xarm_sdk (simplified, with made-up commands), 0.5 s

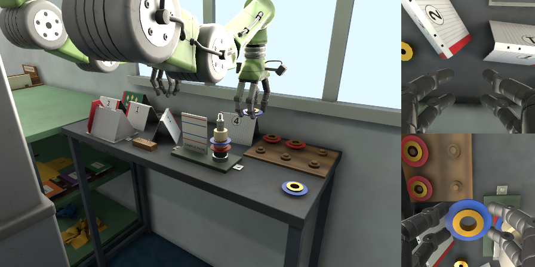R 504 -119 142, 2 0 -100, -100 -6 -2, 46, tips 19 -31 146, 18 31 146, -18 31 147, -18 -31 146. L 533 279 134, -1 0 -100, -7 100 0, 34, tips 19 25 147, 18 -25 146, -18 -25 147, -18 25 147. Base. Camera -160 -495 384, 70 61 -38, 65 -76 -3
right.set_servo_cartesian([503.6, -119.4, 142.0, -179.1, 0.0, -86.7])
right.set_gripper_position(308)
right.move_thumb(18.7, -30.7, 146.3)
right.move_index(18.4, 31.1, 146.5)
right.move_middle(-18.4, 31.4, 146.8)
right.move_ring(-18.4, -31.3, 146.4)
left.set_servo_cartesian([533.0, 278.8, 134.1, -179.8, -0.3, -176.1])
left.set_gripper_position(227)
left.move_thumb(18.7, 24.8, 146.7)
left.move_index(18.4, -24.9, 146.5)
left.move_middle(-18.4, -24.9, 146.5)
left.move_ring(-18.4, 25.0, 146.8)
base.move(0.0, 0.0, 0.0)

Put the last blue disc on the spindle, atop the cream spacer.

right.set_servo_cartesian([425.6, -76.0, 176.4, -179.7, 0.0, -86.6])
right.set_gripper_position(207)
right.move_thumb(18.4, -25.5, 145.1)
right.move_index(18.4, 23.2, 144.9)
right.move_middle(-18.4, 23.4, 145.2)
right.move_ring(-18.4, -23.0, 144.8)
left.set_servo_cartesian([532.9, 278.7, 134.1, -179.8, -0.3, -176.1])
left.move_thumb(18.7, 24.9, 146.7)
left.move_index(18.4, -25.0, 146.4)
left.move_middle(-18.4, -24.2, 146.4)
left.move_ring(-18.4, 25.1, 146.8)
base.move(0.1, 0.0, 0.0)
